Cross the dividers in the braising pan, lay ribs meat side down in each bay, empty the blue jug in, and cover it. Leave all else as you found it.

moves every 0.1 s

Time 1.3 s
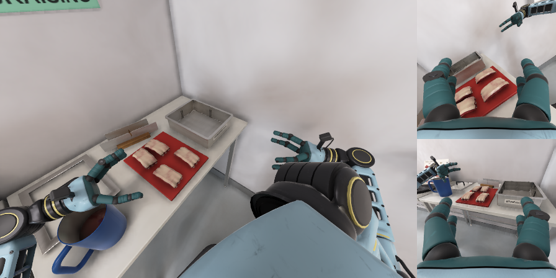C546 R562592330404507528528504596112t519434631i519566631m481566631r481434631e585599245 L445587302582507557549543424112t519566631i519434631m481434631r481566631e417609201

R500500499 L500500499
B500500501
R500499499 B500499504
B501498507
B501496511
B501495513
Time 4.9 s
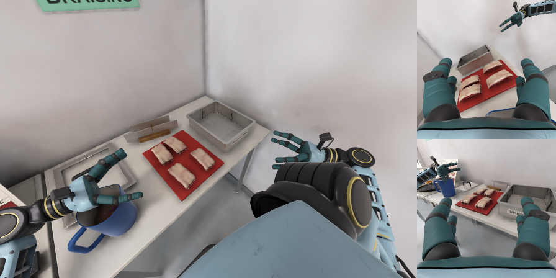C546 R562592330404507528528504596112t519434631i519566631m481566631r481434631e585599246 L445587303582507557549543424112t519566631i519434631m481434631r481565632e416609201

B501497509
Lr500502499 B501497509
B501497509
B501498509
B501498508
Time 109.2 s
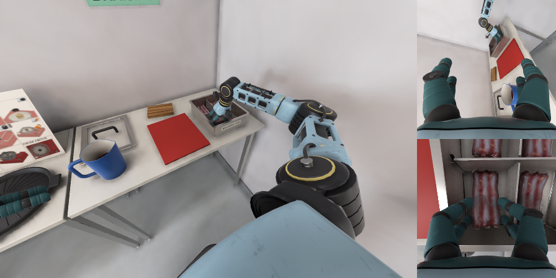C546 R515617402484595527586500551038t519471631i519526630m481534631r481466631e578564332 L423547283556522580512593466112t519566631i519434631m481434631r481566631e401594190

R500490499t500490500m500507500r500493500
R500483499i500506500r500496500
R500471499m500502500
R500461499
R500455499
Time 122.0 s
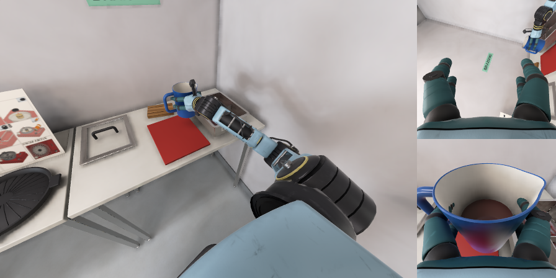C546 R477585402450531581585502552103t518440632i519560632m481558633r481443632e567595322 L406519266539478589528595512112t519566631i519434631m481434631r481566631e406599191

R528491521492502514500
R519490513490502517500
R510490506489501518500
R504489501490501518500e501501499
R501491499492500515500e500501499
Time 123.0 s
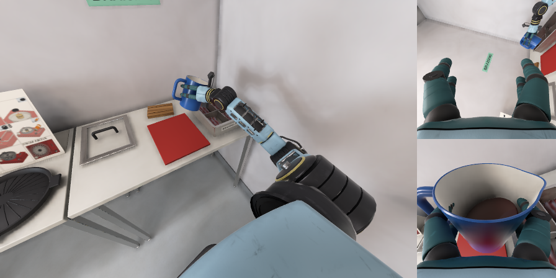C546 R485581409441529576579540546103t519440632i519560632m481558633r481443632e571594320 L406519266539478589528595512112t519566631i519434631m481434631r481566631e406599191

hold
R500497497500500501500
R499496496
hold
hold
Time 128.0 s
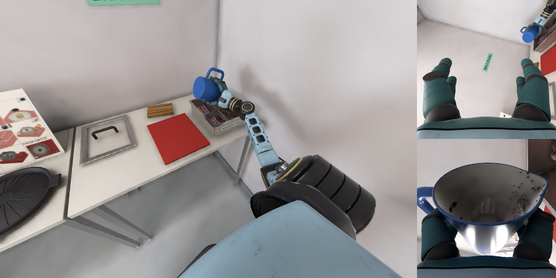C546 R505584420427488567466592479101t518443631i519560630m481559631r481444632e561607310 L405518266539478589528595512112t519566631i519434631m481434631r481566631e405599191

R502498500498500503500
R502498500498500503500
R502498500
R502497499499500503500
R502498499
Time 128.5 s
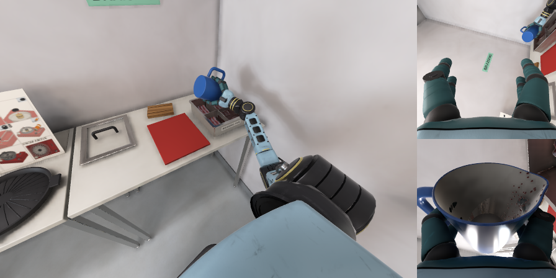C546 R506583421427486567462589477101t518443631i519560630m481559631r481444632e561607311 L405518266539478589528595512112t519566631i519434631m481434631r481566631e405599191

R502498499499500502500
hold
hold
hold
hold
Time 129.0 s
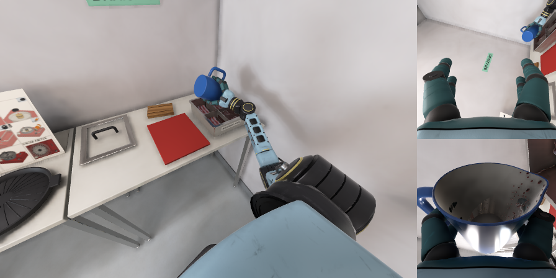C546 R506583421427486567460588476101t518443631i519560630m481559631r481444632e561608311 L405518266539478589528595512112t519566631i519434631m481434631r481566631e405599191

hold
hold
hold
hold
hold
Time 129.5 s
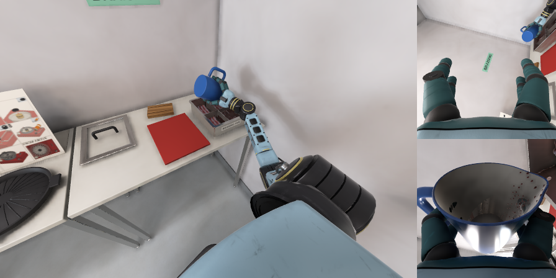C546 R506583421427486567460588476101t518443631i519560630m481559631r481444632e561608311 L405518266539478589528595512112t519566631i519434631m481434631r481566631e405599191

hold
hold
hold
hold
hold
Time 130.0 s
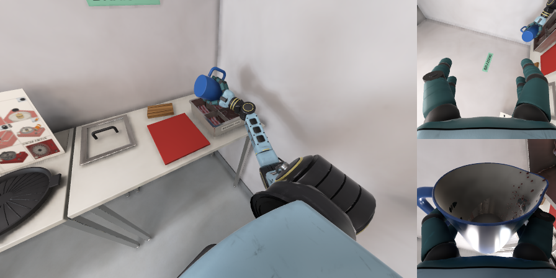C546 R506583421427486567460588476101t518443631i519560630m481559631r481444632e561608311 L405518266539478589528595512112t519566631i519434631m481434631r481566631e405599191

hold
hold
hold
hold
hold
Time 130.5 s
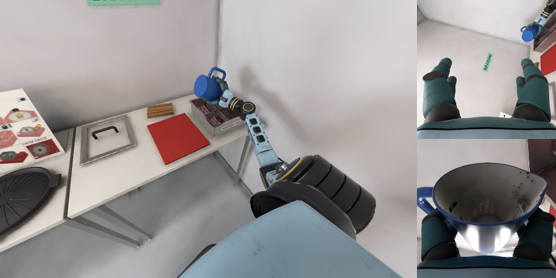C546 R506583421427486567460588476101t518443631i519560630m481559631r481444632e561608311 L405518266539478589528595512112t519566631i519434631m481434631r481566631e405599191

hold
hold
hold
hold
hold
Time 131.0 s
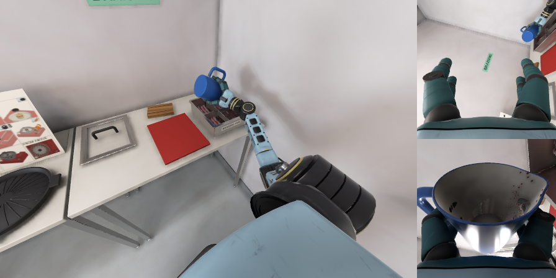C546 R506583421427486567460588476101t518443631i519560630m481559631r481444632e561608311 L405518266539478589528595512112t519566631i519434631m481434631r481566631e405599191

hold
hold
hold
hold
hold
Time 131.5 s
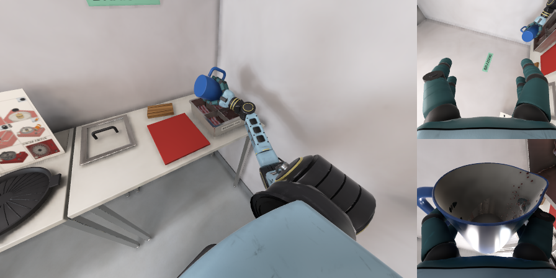C546 R506583421427486567460588476101t518443631i519560630m481559631r481444632e561608311 L405518266539478589528595512112t519566631i519434631m481434631r481566631e405599191

hold
hold
hold
hold
hold
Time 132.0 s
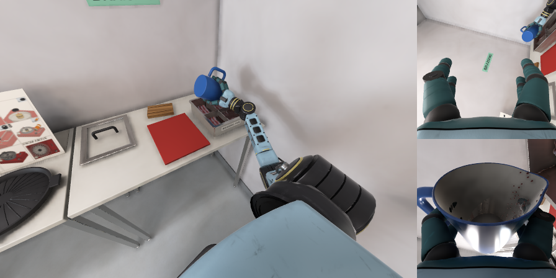C546 R506583421427486567460588476101t518443631i519560630m481559631r481444632e561608311 L405518266539478589528595512112t519566631i519434631m481434631r481566631e405599191

hold
hold
hold
hold
hold
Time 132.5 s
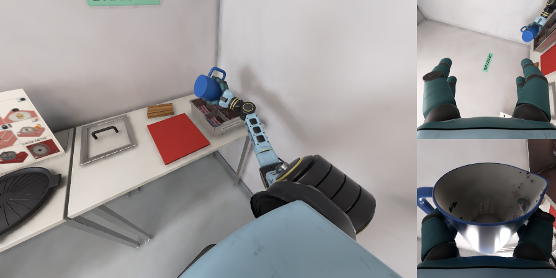C546 R506583421427486567460588476101t518443631i519560630m481559631r481444632e561608311 L405518266539478589528595512112t519566631i519434631m481434631r481566631e405599191

hold
hold
hold
hold
hold
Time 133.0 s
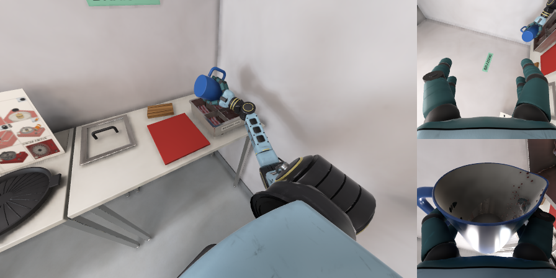C546 R506583421427486567460588476101t518443631i519560630m481559631r481444632e561608311 L405518266539478589528595512112t519566631i519434631m481434631r481566631e405599191

hold
hold
hold
hold
hold
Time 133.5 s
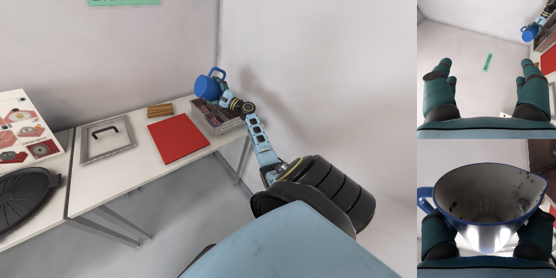C546 R506583421427486567460588476101t518443631i519560630m481559631r481444632e561608311 L405518266539478589528595512112t519566631i519434631m481434631r481566631e405599191

hold
hold
hold
hold
hold
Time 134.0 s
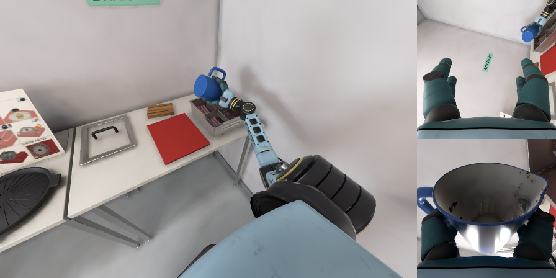C546 R506583421427486567460588476101t518443631i519560630m481559631r481444632e561608311 L405518266539478589528595512112t519566631i519434631m481434631r481566631e405599191

hold
hold
hold
hold
hold
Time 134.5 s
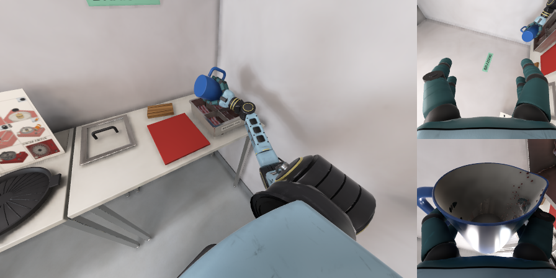C546 R506583421427486567460588476101t518443631i519560630m481559631r481444632e561608311 L405518266539478589528595512112t519566631i519434631m481434631r481566631e405599191

hold
hold
hold
hold
hold
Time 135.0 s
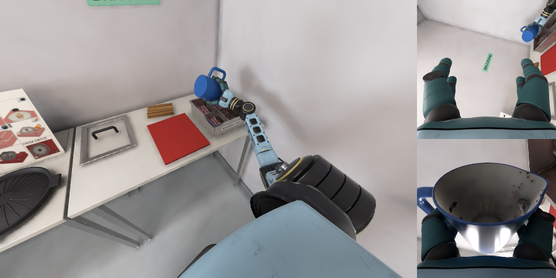C546 R506583421427486567460588476101t518443631i519560630m481559631r481444632e561608311 L405518266539478589528595512112t519566631i519434631m481434631r481566631e405599191

hold
hold
hold
hold
hold
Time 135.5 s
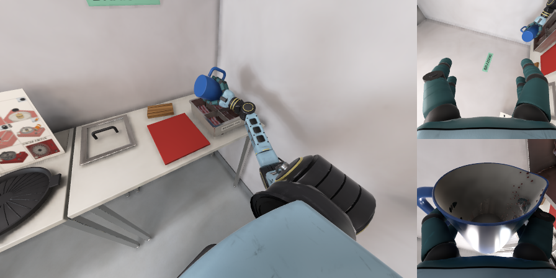C546 R506583421427486567460588476101t518443631i519560630m481559631r481444632e561608311 L405518266539478589528595512112t519566631i519434631m481434631r481566631e405599191

hold
hold
hold
hold
hold
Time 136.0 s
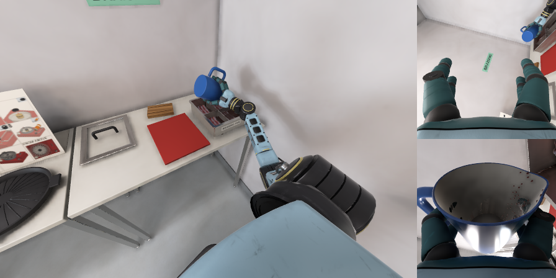C546 R506583421427486567460588476101t518443631i519560630m481559631r481444632e561608311 L405518266539478589528595512112t519566631i519434631m481434631r481566631e405599191

hold
hold
hold
hold
hold
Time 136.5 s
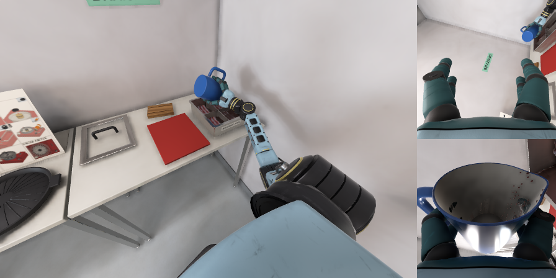C546 R506583421427486567460588476101t518443631i519560630m481559631r481444632e561608311 L405518266539478589528595512112t519566631i519434631m481434631r481566631e405599191

hold
hold
hold
hold
hold
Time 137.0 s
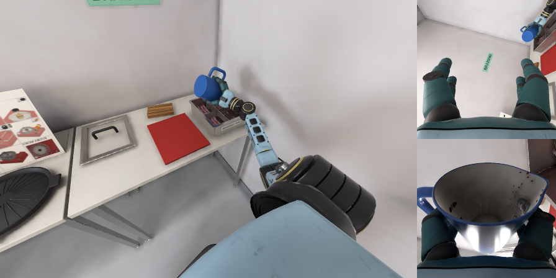C546 R506583421427486567460588476101t518443631i519560630m481559631r481444632e561608311 L405518266539478589528595512112t519566631i519434631m481434631r481566631e405599191

hold
R498499498502500497500
R496500496504500494500
R492501494507501489500
R489501492509501485500
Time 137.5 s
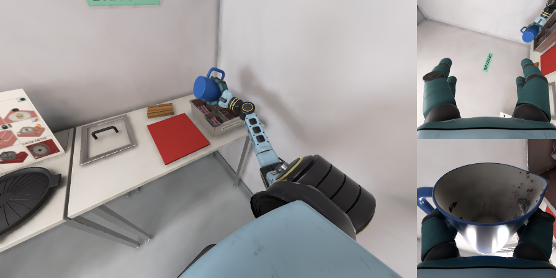C546 R505584421427487567464591478101t518443631i519560630m481559631r481444632e561607310 L405518266539478589528595512112t519566631i519434631m481434631r481566631e405599191

R487502491511500482500e511495501
R486502490511500481500
R486503490512500481500
R486502490512500481500
R486500491512500480500
